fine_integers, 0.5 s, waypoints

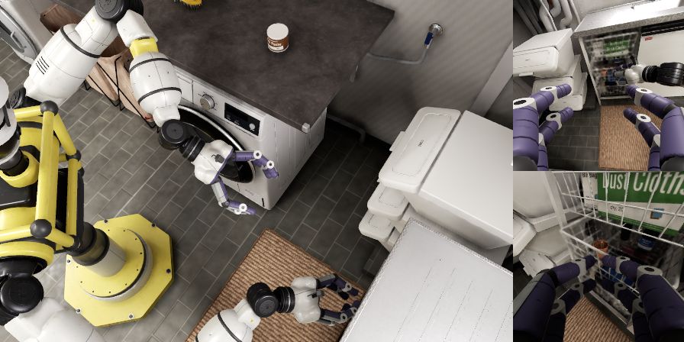R 1023 -495 141, 88 -9 -47, -11 -99 -1, 13, tips 29 -19 235, 29 20 235, -29 19 234, -29 -18 234. L 789 -137 416, 69 -53 -50, -68 -71 -19, 119, tips 29 73 234, 29 -72 235, -29 -72 235, -29 73 235. Camera 768 -734 1644, 2 48 -88, 98 -19 -8
102253,-49455,14106,26441,-1509,15905,1320,2949,-1863,23474,2948,2018,23506,-2948,1884,23441,-2948,-1824,23433,78865,-13721,41563,23103,-10680,14414,11940,2947,7275,23440,2948,-7225,23465,-2948,-7241,23485,-2948,7286,23466

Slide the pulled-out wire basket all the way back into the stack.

102935,-50227,14117,26419,-1536,15922,1558,2949,-1884,23482,2948,2228,23511,-2948,1848,23454,-2948,-1861,23447,78865,-13740,41543,23092,-10685,14409,11999,2947,7293,23425,2948,-7269,23466,-2948,-7286,23485,-2948,7279,23497
